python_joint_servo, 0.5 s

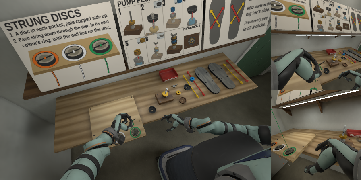R joints 14 7 -59 100 7 -50 99, 320 160 63, -5 76 -65, 100 7 0, 39, tips 13 4 105, 12 75 105, 5 37 62. L joints -18 119 -24 119 37 35 89, 340 344 237, 0 -77 -64, -100 0 0, 0, tips 15 -33 90, 16 -42 92, 5 -37 57. Torso joints 322. Base. Camera 142 363 802, 53 -12 -84, -30 -95 -4
right.servo_j([0.252, 0.114, -1.026, 1.740, 0.114, -0.871, 1.725])
right.gripper.move(0.039)
right.move_thumb(0.013, 0.004, 0.105)
right.move_index(0.012, 0.075, 0.105)
right.move_middle(0.005, 0.037, 0.062)
left.servo_j([-0.318, 2.081, -0.427, 2.081, 0.646, 0.604, 1.547])
left.gripper.move(0.000)
left.move_thumb(0.015, -0.033, 0.090)
left.move_index(0.016, -0.042, 0.092)
left.move_middle(0.005, -0.037, 0.057)
torso.move(0.322)
base.move(0.000, 0.000, 0.000)

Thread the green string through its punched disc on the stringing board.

right.move_index(0.013, 0.075, 0.105)
right.move_middle(0.005, 0.036, 0.062)
left.servo_j([-0.350, 2.029, -0.384, 2.070, 0.599, 0.567, 1.581])
left.move_thumb(0.015, -0.035, 0.089)
left.move_index(0.016, -0.040, 0.091)
left.move_middle(0.005, -0.037, 0.056)
